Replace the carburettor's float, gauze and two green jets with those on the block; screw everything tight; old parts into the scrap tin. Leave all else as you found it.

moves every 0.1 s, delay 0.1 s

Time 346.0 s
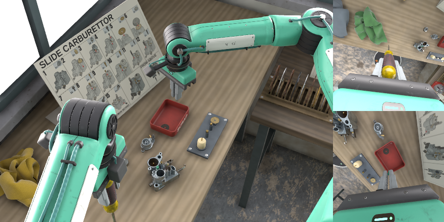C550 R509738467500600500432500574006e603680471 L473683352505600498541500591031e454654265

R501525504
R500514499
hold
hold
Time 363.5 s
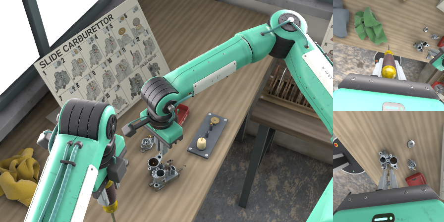C550 R495736410501600500431500573007e573674459 L473683352505600498541500591031e454654265

R498522497
R502513500
hold
R501499500
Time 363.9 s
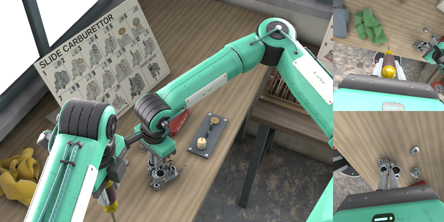C550 R493743408500600500431500573007e572677459 L473683352505600498541500591031e454654265

hold
hold
R501502500
R501504500
R501503500
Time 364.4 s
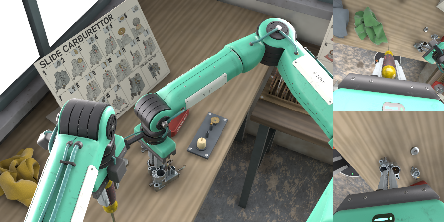C550 R493744408500600500431500573007e571678459 L473683352505600498541500591031e454654265

R502502500
R502502500
hold
R502501501
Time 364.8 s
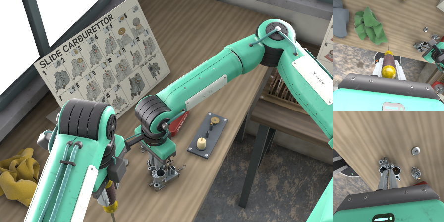C550 R493745409500600500431500573007e571678459 L473683352505600498541500591031e454654265

R502501501
R501502500
R501502499
R501499500
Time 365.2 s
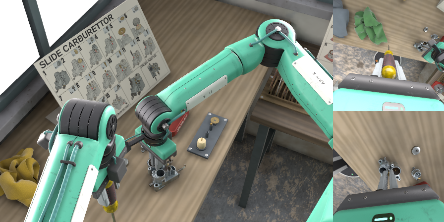C550 R494746409500600500431500573007e572679459 L473683352505600498541500591031e454654265

hold
hold
R501499499
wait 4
R500500499
hold
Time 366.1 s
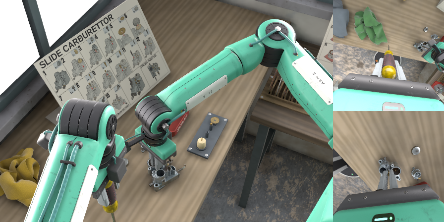C550 R493746409500600500431500573007e571679459 L473683352505600498541500591031e454654265

R501500499
hold
R502499500
hold
R502499501
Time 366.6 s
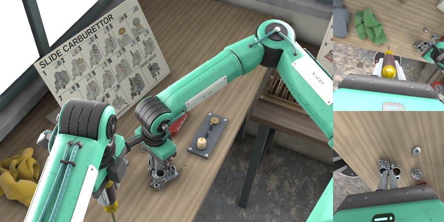C550 R493746409500600500431500573007e571679459 L473683352505600498541500591031e454654265

hold
hold
R501499500
R500499500
hold
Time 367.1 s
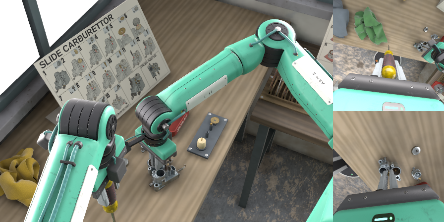C550 R493746409500600500431500573007e572679459 L473683352505600498541500591031e454654265

R500500499
hold
hold
hold
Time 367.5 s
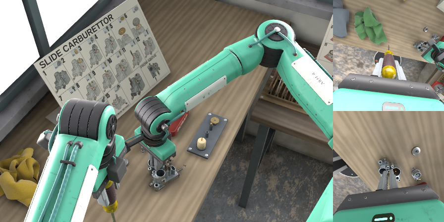C550 R493746409500600500431500573007e571679459 L473683352505600498541500591031e454654265

hold
hold
R502499500
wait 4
R502500500
R502502500
R501503500
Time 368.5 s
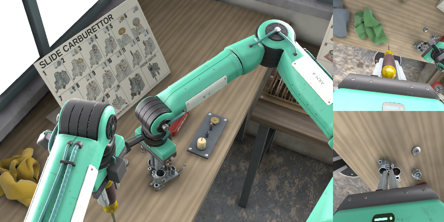C550 R494747409500600500431500573007e572679459 L473683352505600498541500591031e454654265

R501504500
R501504499
R501504499
R501503500
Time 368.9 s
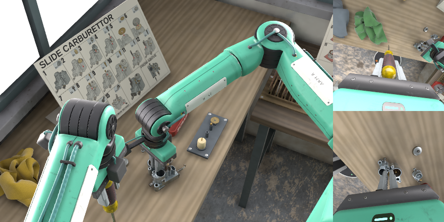C550 R493749409500600500431500573007e571680459 L473683352505600498541500591031e454654265

R501503500
R501502500
R502502500
hold
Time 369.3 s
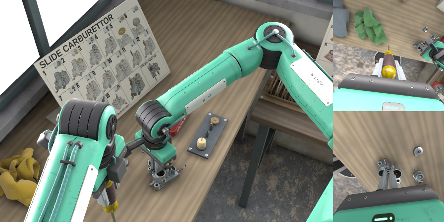C550 R493750409500600500431500573007e571681459 L473683352505600498541500591031e454654265

R501502500
R501499500
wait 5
R501499500500500500510
R501499500500500500507
hold
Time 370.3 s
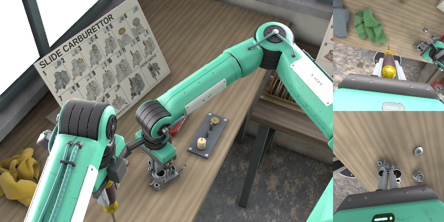C550 R493750409500600500431500573007e571681459 L473683352505600498541500591031e454654265

hold
hold
hold
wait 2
R502494499500500500516
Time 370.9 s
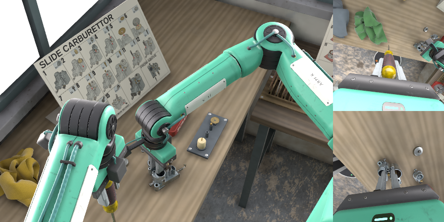C550 R493750409500600500431500573014e571681459 L473683352505600498541500591031e454654265

R502488499
R501481500
R501477500499500501500
R500479501496500505500
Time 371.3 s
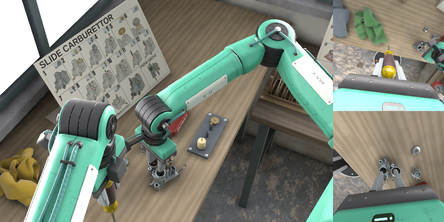C550 R494743409500600499431500573030e572678459 L473683352505600498541500591031e454654265

R499484502492500510500
R499491504489500512500
R498495504488500513500
R498497503487500513500
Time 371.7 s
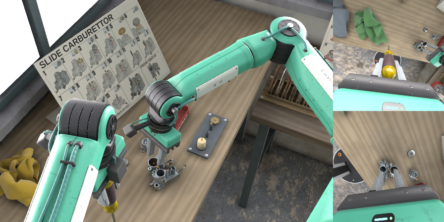C550 R492738410483597485431499573030e583682465 L473683352505600498541500591031e454654265

R498498503487500513500
R498498503488500513500
R498498503488500513500
R499498502488500513500
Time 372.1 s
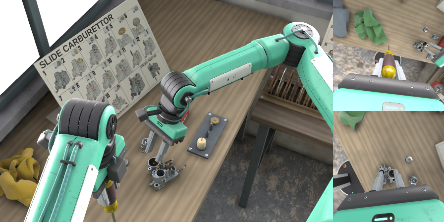C550 R491738411465588468431500573030e594691470 L473683352505600498541500591031e454654265

R499498503488500513500e525521507
R499500504488500512500
R499505503489500511500
R500514501493500507500
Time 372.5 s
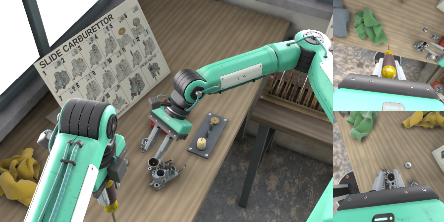C550 R490739413451574453431500573030e605700472 L473683352505600498541500591031e454653265

R500518500497500503500
R500512499
R501504499500500501500
hold
